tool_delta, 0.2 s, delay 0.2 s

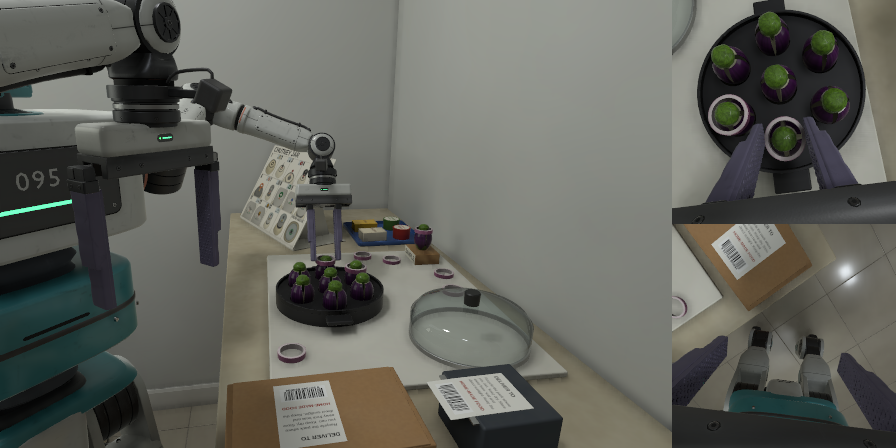R -191 197 467, 0 100 0, -52 0 -85, 128. L -16 360 973, 6 91 -42, -99 0 -16, 45. Base. Camera 455, 1 28 96, 100 -2 0

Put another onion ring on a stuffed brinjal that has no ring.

L497500507500500500515 B500500500
